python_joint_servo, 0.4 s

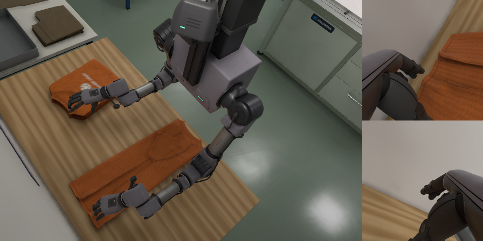R joints -24 5 120 -34 -38 39, 413 -347 173, 45 -21 -87, 82 -30 49, 96, tips 15 -11 123, 26 104 125, 5 105 125, -16 104 122, -39 101 104. L joints 15 2 83 -157 66 143, 547 104 93, 2 -1 -100, -83 55 -2, 96, tips 15 13 123, 26 -104 125, 5 -107 125, -16 -106 121, -39 -99 105. Torso joints 553. Base. Camera 683 431 1362, -45 -32 -84, -76 63 16
right.servo_j([-0.420, 0.081, 2.103, -0.585, -0.668, 0.685])
right.gripper.move(0.096)
right.move_thumb(0.015, -0.011, 0.123)
right.move_index(0.026, 0.104, 0.125)
right.move_middle(0.005, 0.105, 0.125)
right.move_ring(-0.016, 0.104, 0.122)
right.move_little(-0.039, 0.101, 0.104)
left.servo_j([0.260, 0.027, 1.448, -2.733, 1.158, 2.495])
left.gripper.move(0.096)
left.move_thumb(0.015, 0.013, 0.123)
left.move_index(0.026, -0.104, 0.125)
left.move_middle(0.005, -0.107, 0.125)
left.move_ring(-0.016, -0.106, 0.121)
left.move_little(-0.039, -0.099, 0.105)
torso.move(0.553)
base.move(0.000, 0.000, 0.000)

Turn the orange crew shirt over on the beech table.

right.servo_j([-0.336, 0.128, 1.954, -1.084, -0.293, 1.245])
right.move_middle(0.005, 0.104, 0.125)
left.move_thumb(0.015, 0.013, 0.122)
left.move_index(0.026, -0.106, 0.123)
left.move_little(-0.040, -0.102, 0.104)
